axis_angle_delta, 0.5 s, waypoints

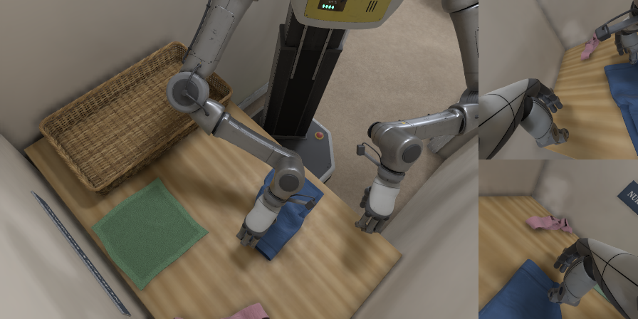R 636 -203 60, 1 -2 -100, 77 -64 2, 42, tips 14 21 134, 24 80 136, 7 80 135, -11 81 131. L 593 82 142, 0 0 -100, -98 20 0, 42, tips 14 -22 134, 24 -80 135, 7 -80 135, -11 -81 131. Base. Camera 926 -310 1089, -46 4 -89, -2 100 6

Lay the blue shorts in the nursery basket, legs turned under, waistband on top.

right position: 0.6 -0.1 -0.3; rotation: 0.30 -0.91 0.29 0.2; gripper: 4.3; thumb: 0.0 0.0 0.0; index: 0.0 0.0 0.0; middle: 0.0 0.0 0.0; ring: 0.0 0.1 0.0
left position: 0.0 0.3 0.2; rotation: 0.23 -0.03 0.97 1.7; gripper: 4.2; thumb: 0.0 0.0 0.0; index: 0.0 0.0 0.0; middle: 0.0 0.0 0.0; ring: 0.0 0.0 0.0
base: 0.0 0.0 0.0
